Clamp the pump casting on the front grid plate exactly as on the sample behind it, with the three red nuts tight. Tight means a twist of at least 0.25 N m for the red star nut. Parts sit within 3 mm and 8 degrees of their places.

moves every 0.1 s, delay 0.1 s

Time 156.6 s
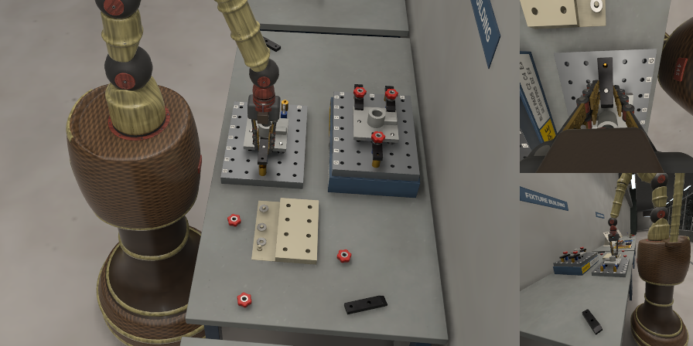C548 R498831576500600500400500508028e451667576

R498509499
R498506499500500500500
R499502499
hold
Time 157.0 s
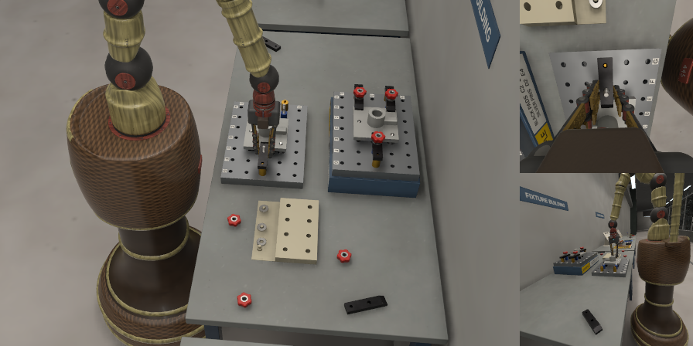C548 R498835576500600500400500508028e455670576

hold
R499501499500500500511
hold
hold
hold
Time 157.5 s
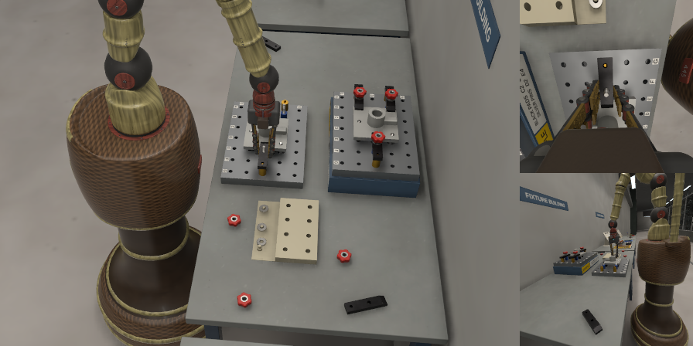C548 R498835576501600500400501508029e456670576

hold
R498498500
hold
hold
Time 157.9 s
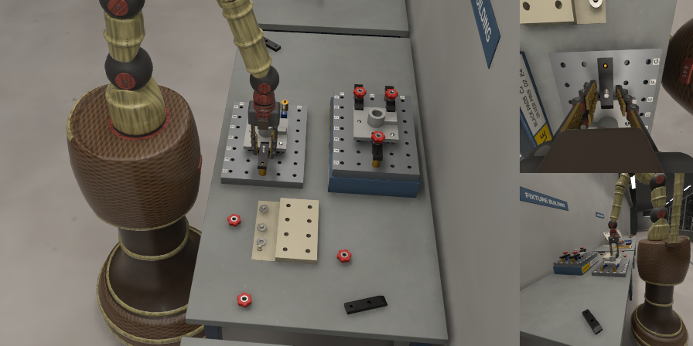C548 R498836576500600500400500508039e456670576

hold
R499491499
R499484499
R499477499
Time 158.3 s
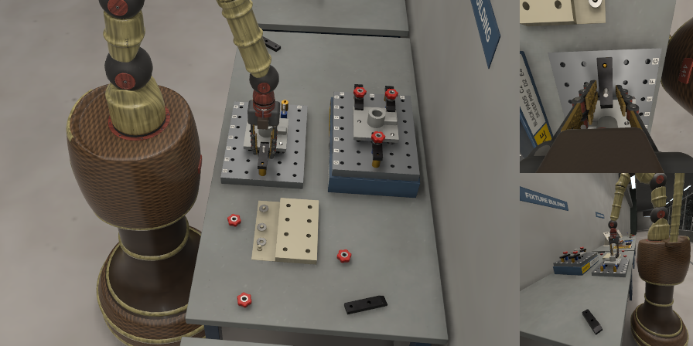C548 R498835576500600500400500508039e455670576

R499475498500499500503
R504479490500496500500
R511486481500492501500
R518494467500486501500
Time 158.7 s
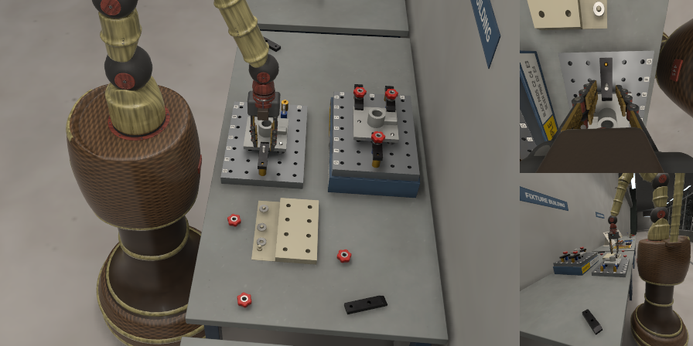C548 R498826574501600500400501505039e448664576

R525498456500481500500
R528499450500478500500
R528500447500477500500
R529502446500477499500
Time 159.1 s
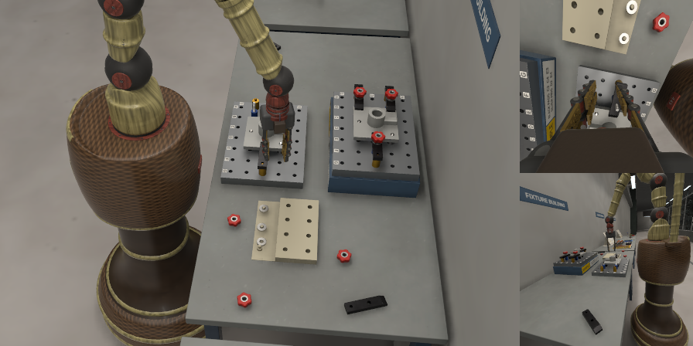C548 R508824557500600500402500480042e453667568

R529503446499476499500
R529504447499476499500
R530505447499476499500
R530505447499477499500
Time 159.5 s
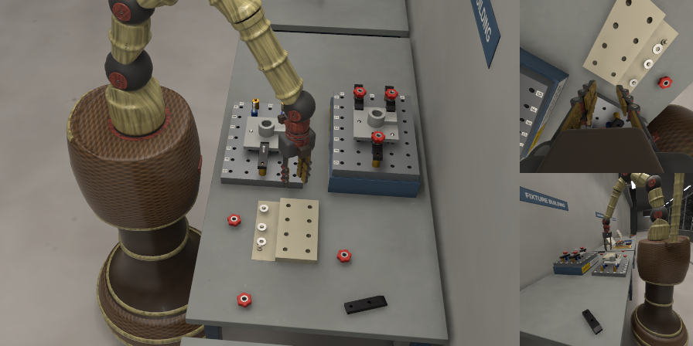C548 R521826534500600501415500447042e462673556

R529505447499477499500
R529505447499476499500
R530506448498476499500
R530507448498477499500
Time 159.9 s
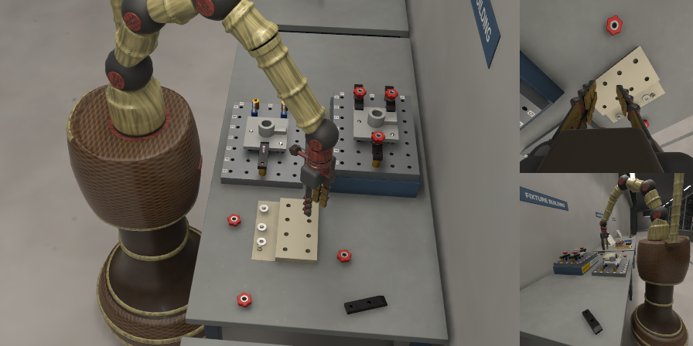C548 R534829511500600502439501421042e470682543

R530507448499477499500
R530507448499476499500
R529508449499476499500
R529509450499477499500
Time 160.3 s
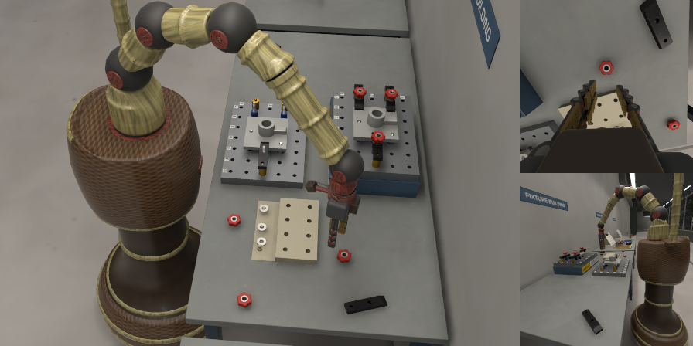C548 R547833488499600501469501405042e478696530

R529510450499477498500
R529511451499478498500
R526512454499479499500
R522512463498483499500
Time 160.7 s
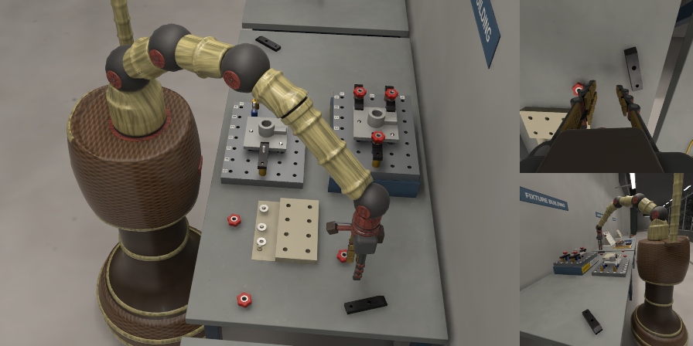C548 R559838466499600502503502400042e485714518

R516512472498487498500
R510508484498491498500
R504506493499496499500
R502502498499499499500
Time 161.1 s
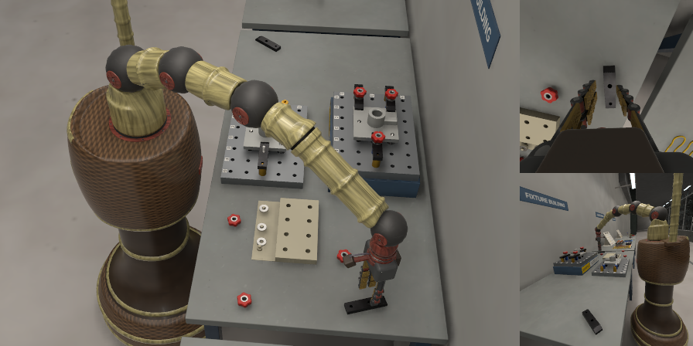C548 R566844453499600501524501403042e489731512

R500501500
hold
hold
hold
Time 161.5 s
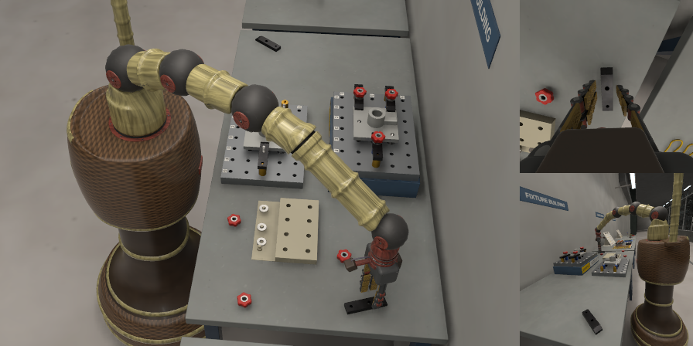C548 R567845452500600500525500403042e490734511

hold
hold
R499497502
R499497504
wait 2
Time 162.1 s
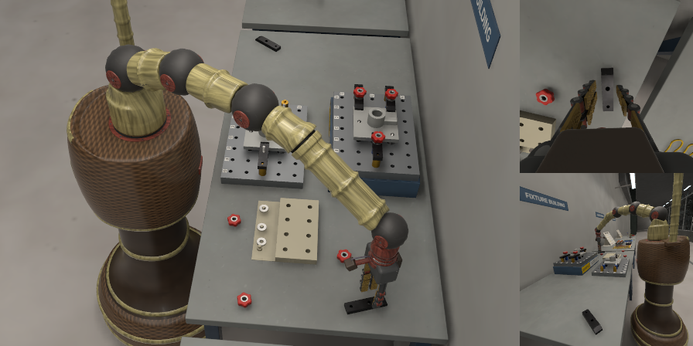C548 R567845452500600500525500403042e490733511

hold
R496501500
R494504499
R494509499
R496512499
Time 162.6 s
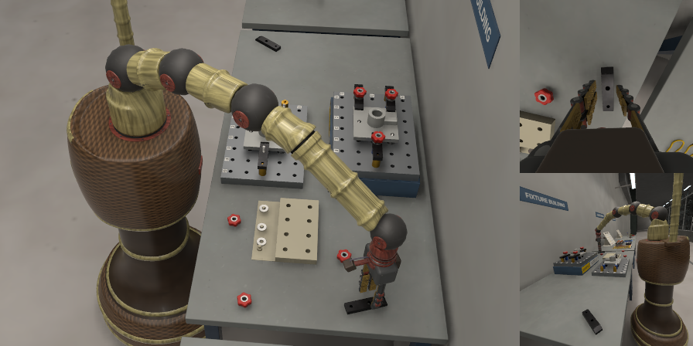C548 R566846452500600500525500403042e489733511

R498512500
R499507501
hold
hold
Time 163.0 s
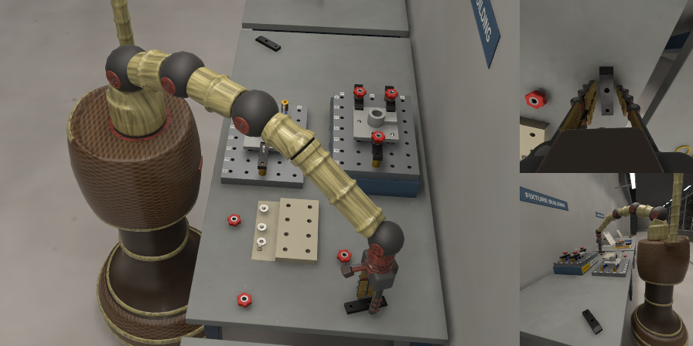C548 R566851451500600500525500403042e490737510

hold
R498498501500500500476
R499499501
hold
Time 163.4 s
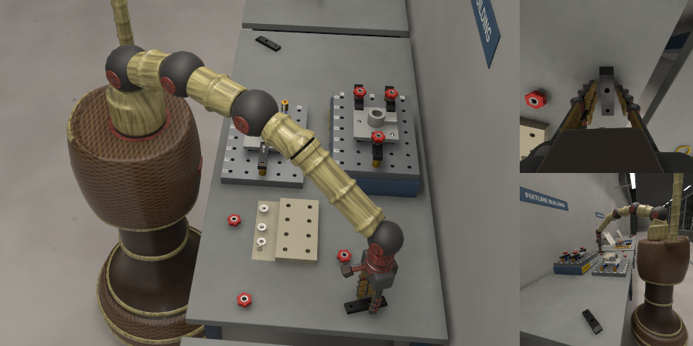C548 R566851451500600500525500403042e490737510

hold
hold
hold
hold
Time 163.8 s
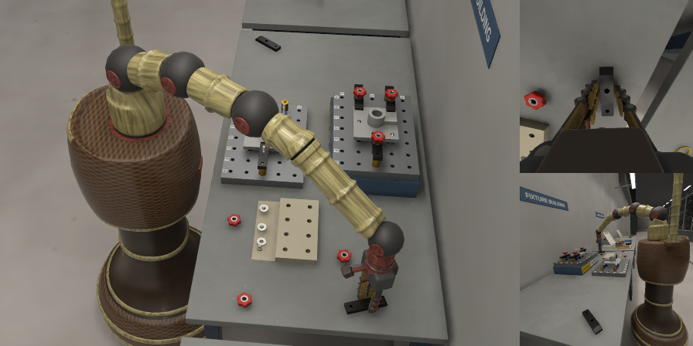C548 R566851451500600500525500403029e490737510

hold
hold
hold
hold
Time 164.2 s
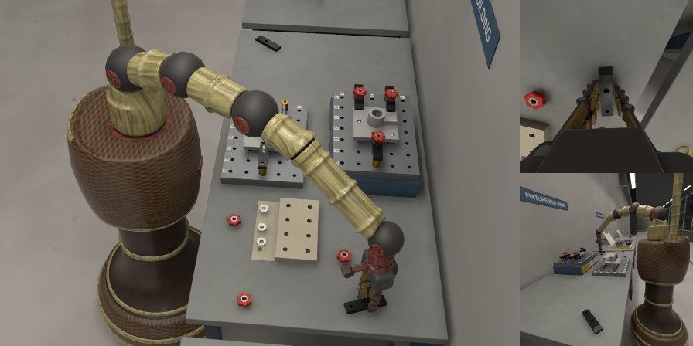C548 R566851451500600500525500403028e490737510

hold
R498491502
R498484504500501500500
R496476512500504500500
R491474525500508500500
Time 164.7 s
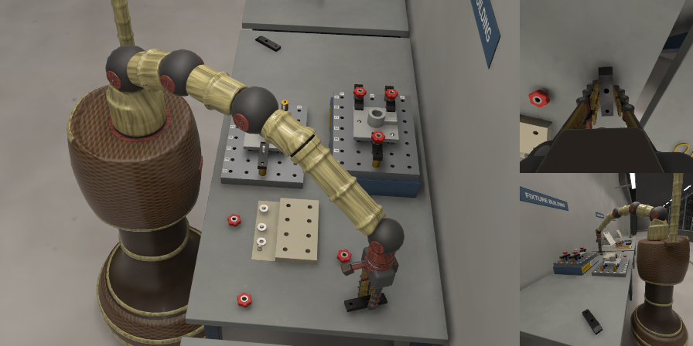C548 R566848452500600500523500403028e489734511

R486474541499512500500
R483475554500516501500
R481478560501518501500
R481480560501519501500
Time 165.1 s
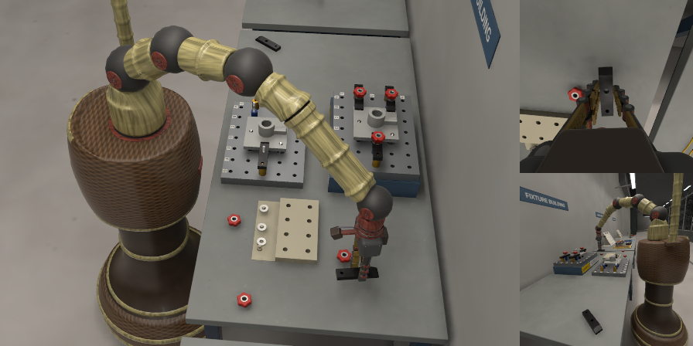C548 R560839471501600499503499400028e486714520

R481483560501519501500
R481484561501519501500
R481485562501519501500
R481485562501520501500
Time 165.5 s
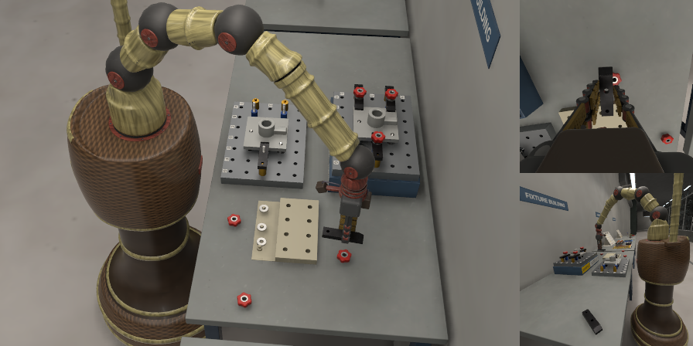C548 R552832497501600499475499403028e481696534

R481485562501520501500
R480486562501519501500
R481487562501519501500
R481488562501520501500
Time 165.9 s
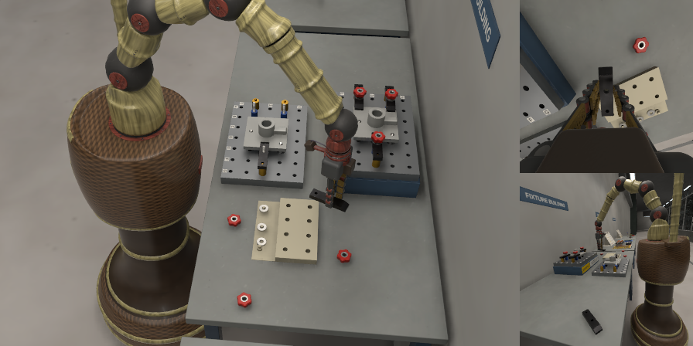C548 R544827523501600499449499414028e475684549

R481489562501520501500
R481489562501519501500
R481489562501519501500
R481490562502519501500
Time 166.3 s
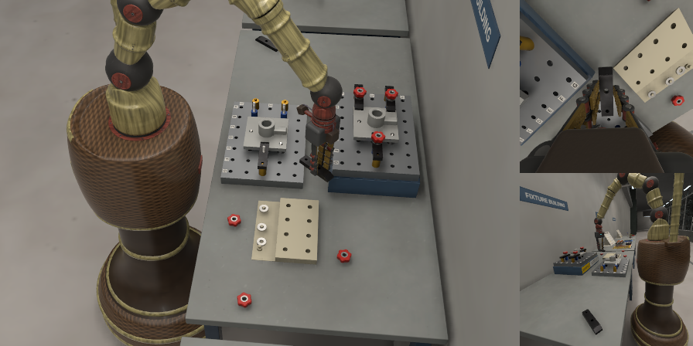C548 R537823550501600499426499433028e468676563

R481491561502520500500
R481492561501520500500
R481493562501520501500
R481493562501519501500
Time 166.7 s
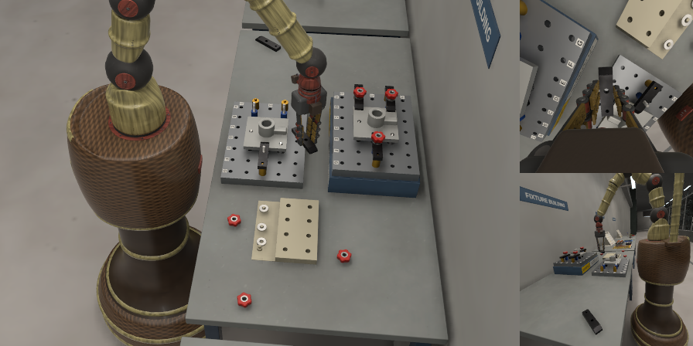C548 R529821577501600499410500457028e461670576

R482494561501519501500
R481496561501520500500
R482498560501520500500
R482500557502518500500
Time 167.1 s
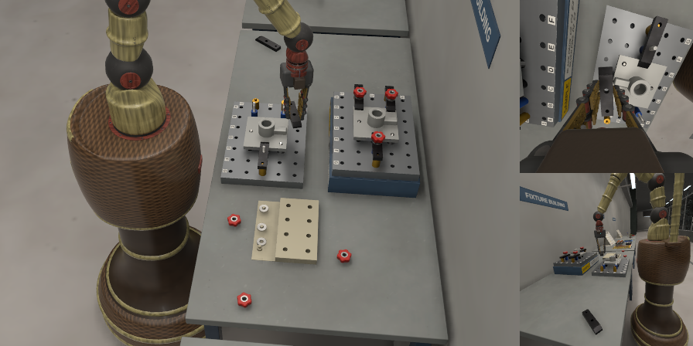C548 R521819603501600498401500485028e456668588

R485503549502515501500
R488506538501512501500
R494508523501508500500
R497507511501504500500
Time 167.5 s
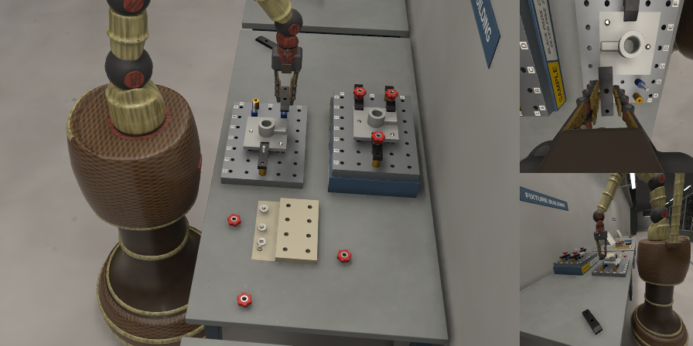C548 R515822623500600499400500506028e455669598

R499503504501502500500
R500500501
hold
R499498500
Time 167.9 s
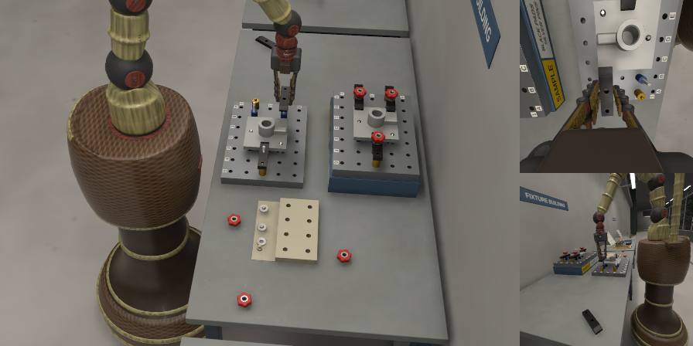C548 R515824625500600499400500509028e456671600

hold
hold
R499497499501500500500
hold
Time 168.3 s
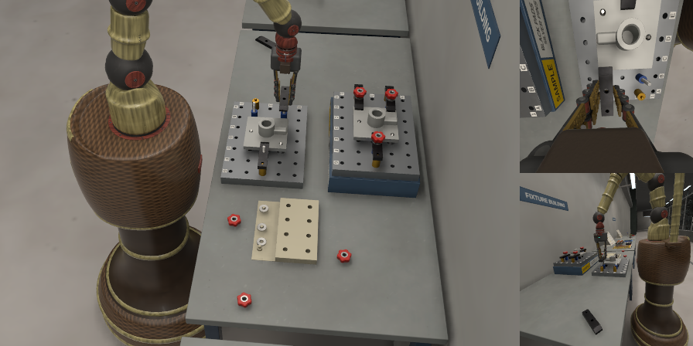C548 R515824625500600500400500509028e456671600

hold
hold
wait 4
R499498497
hold
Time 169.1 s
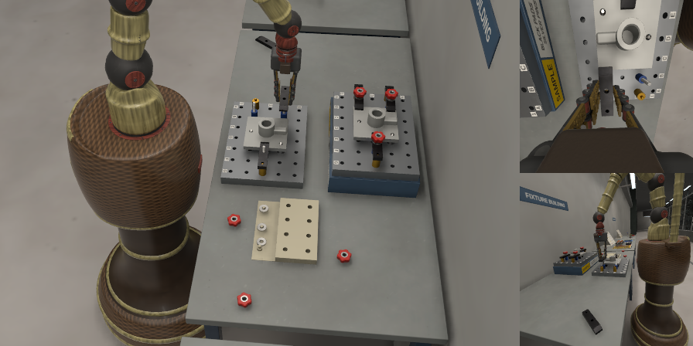C548 R515824625500600500400500509028e456671600

hold
hold
hold
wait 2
R499501499
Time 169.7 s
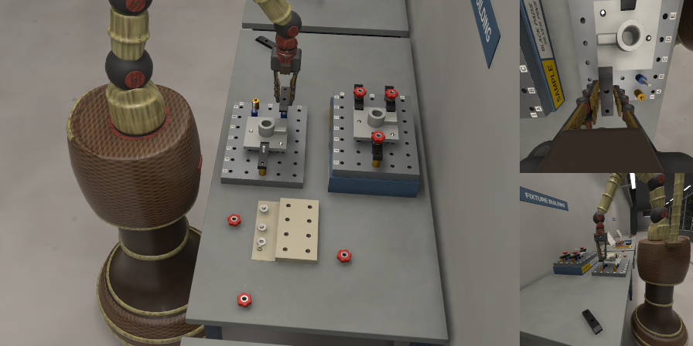C548 R515825624500600500400500509028e456671599

R499505498
R499507498
R499505499
hold
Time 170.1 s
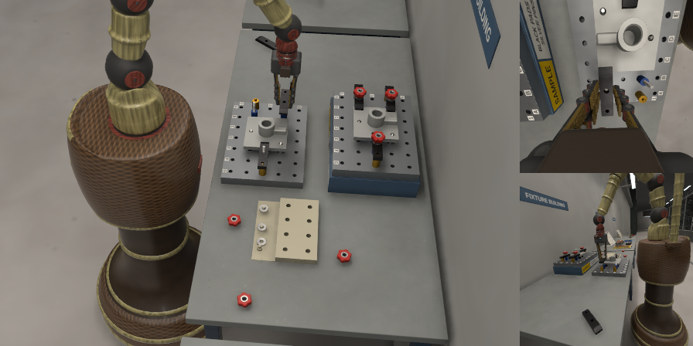C548 R515828624500600500400500509028e458672600

hold
hold
hold
R499503499
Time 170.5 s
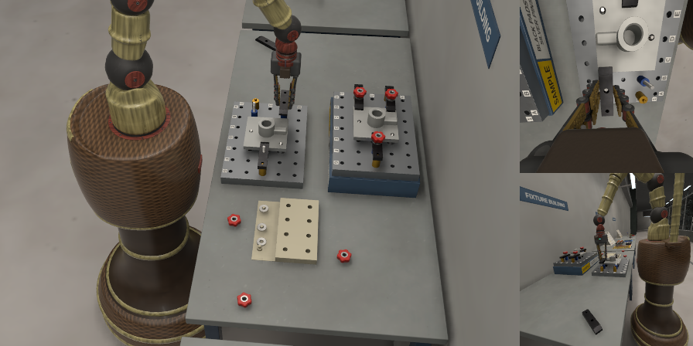C548 R515828624500600500400500509028e458673600

R499509499
R499512499
R499511499
R499508499
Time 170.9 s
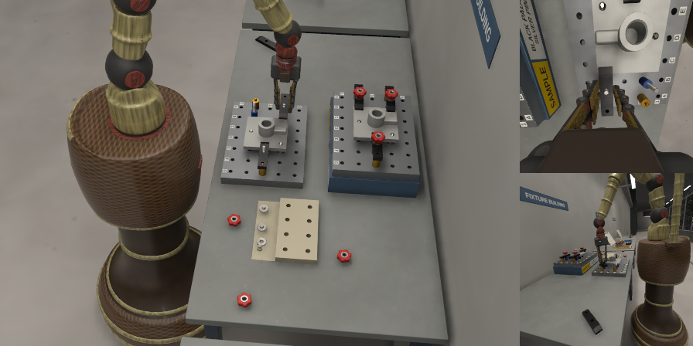C548 R515833624500600500400500509028e461675601

R499506499
hold
R498500499
hold
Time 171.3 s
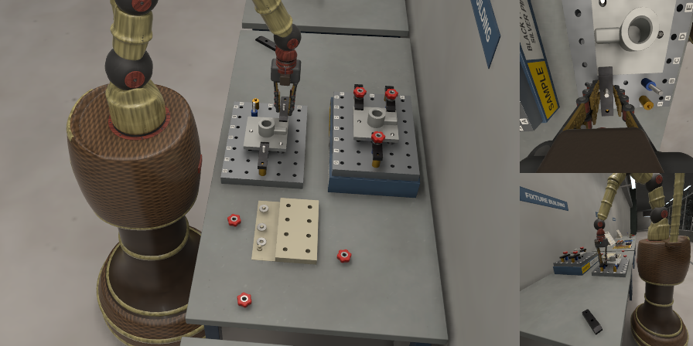C548 R515835624500600500400500509028e463677602

hold
R498501499500500500511
hold
hold
hold
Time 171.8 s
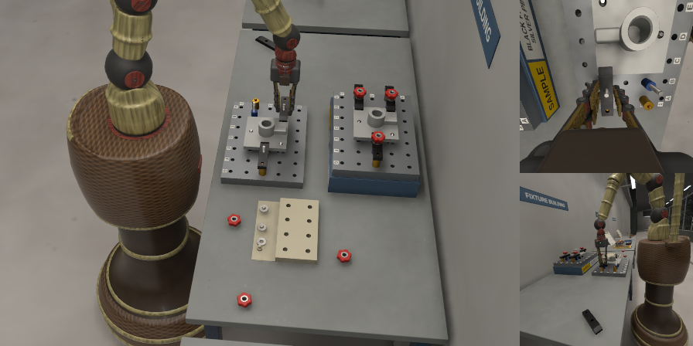C548 R515835624501600500400501508028e463677602

hold
hold
R499497499
hold
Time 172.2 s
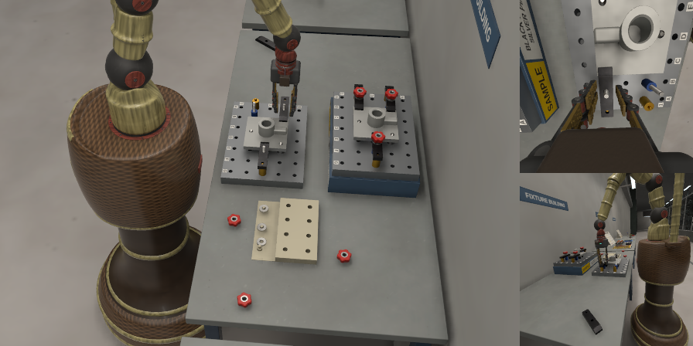C548 R515836624500600500400500508039e463677602

Re508501504
hold
hold
hold
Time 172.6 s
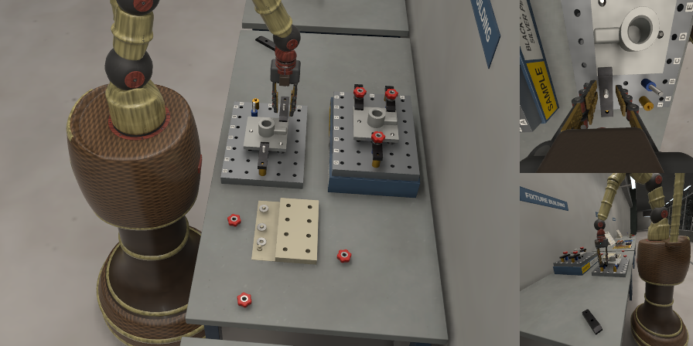C548 R515836624500600500400500508039e464677602

hold
R499491499
R499484499
R499476499500500500500
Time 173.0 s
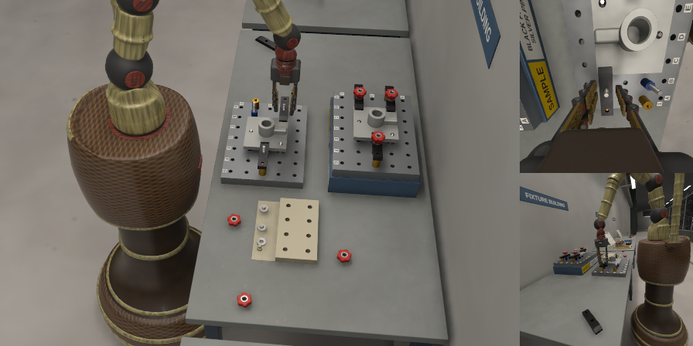C548 R515834624500600500400500508039e463676602

R498475501500500501503
R498479510500498500500
R496487521500495500500
R494494537500491500500
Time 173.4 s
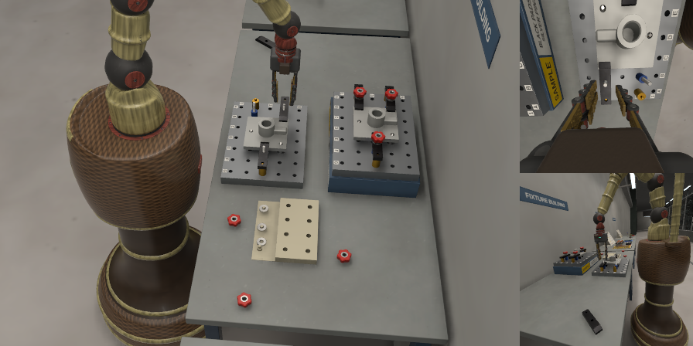C548 R514825627501600500400500506039e457671601

R493498551500489500500
R491501558500488500500
R491502559501487500500
R491503559501486501500
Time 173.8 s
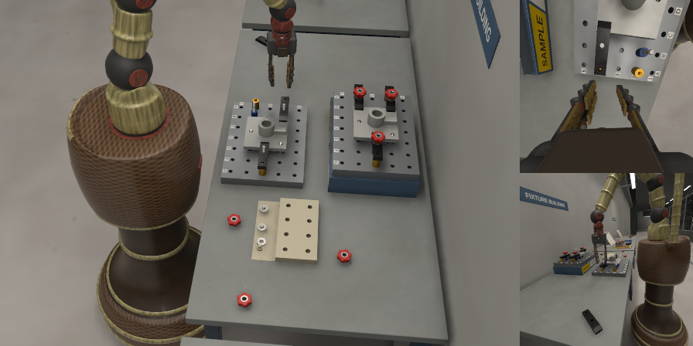C548 R512825649501600499401500490042e456673611

R491504559501486501500
R491506559501487500500
R491507560501487500500
R491507560502487500500
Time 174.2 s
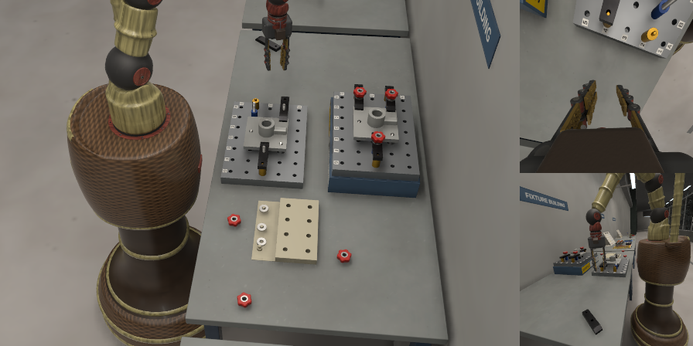C548 R508828675500600499405500470042e456679625

R491508559502487500500
R492508559502487500500
R492509559501487500500
R492510559501487500500
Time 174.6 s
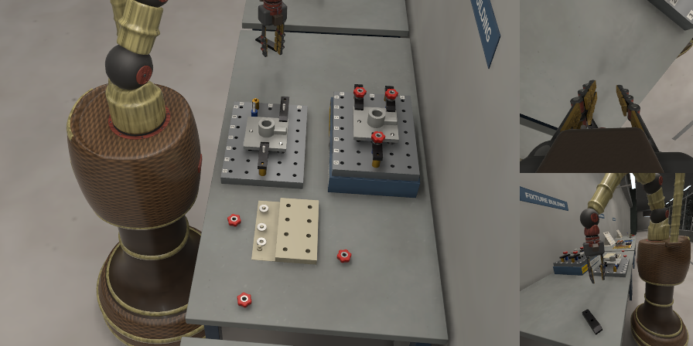C548 R505832701500600499412499452042e456689640

R491512559501487500500
R491513557502487500500
R492513554502488500500
R494513545502490500500
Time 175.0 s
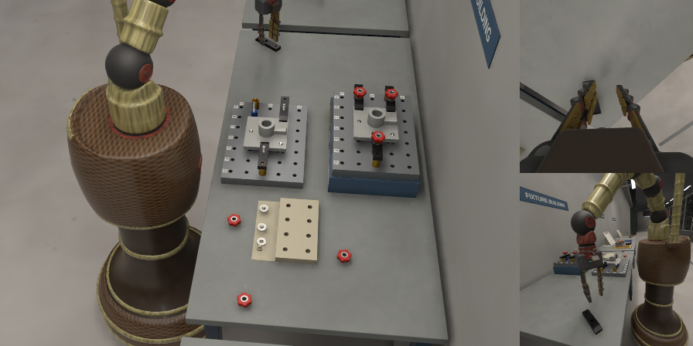C548 R502838727500600499423499436042e456703655

R495513534502492500500
R497511520501495499500
R498507509501497499500
R499503503
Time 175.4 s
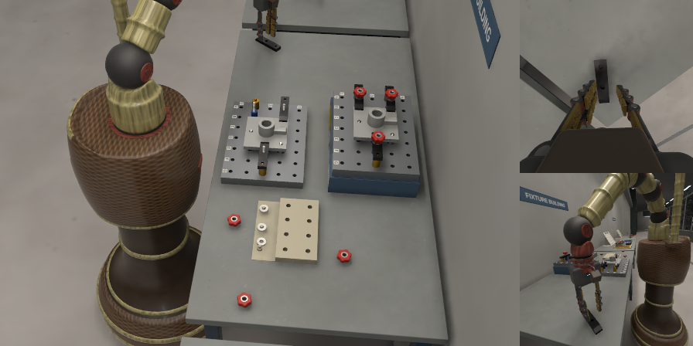C548 R500844740500600499430499429042e455715664

hold
hold
R499499499
hold
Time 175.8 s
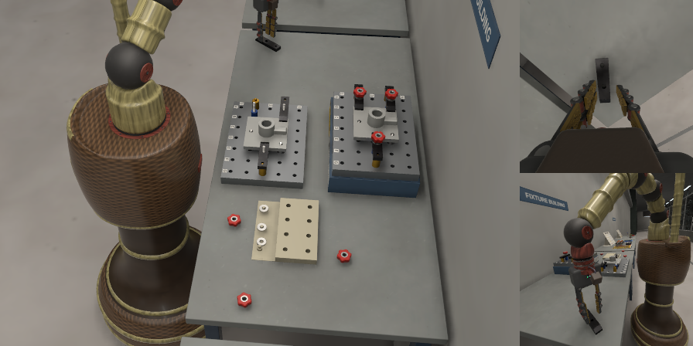C548 R500845741500600500430500428042e455716664

hold
hold
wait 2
R501501501500499500500
R502505502500498500500
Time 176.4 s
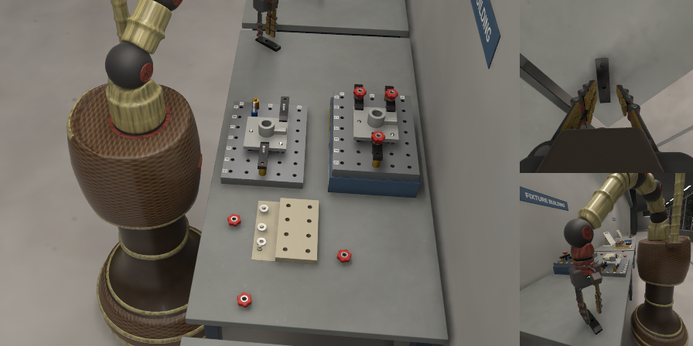C548 R500845741500600500430500428042e455717664

R501510502500498500500
R500512501
R499510499
R499506498
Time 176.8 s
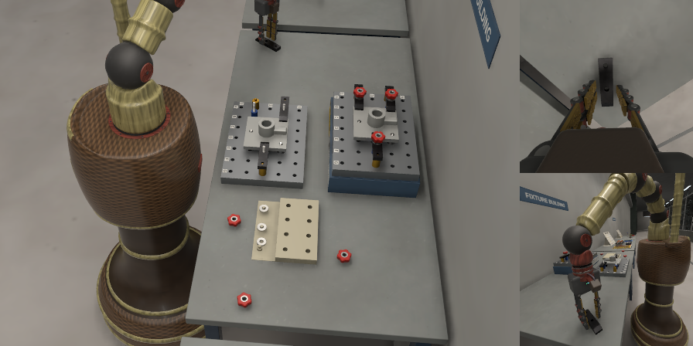C548 R501850742500600499432499427042e456721666

R499501499
hold
hold
R499498499500499500476
hold
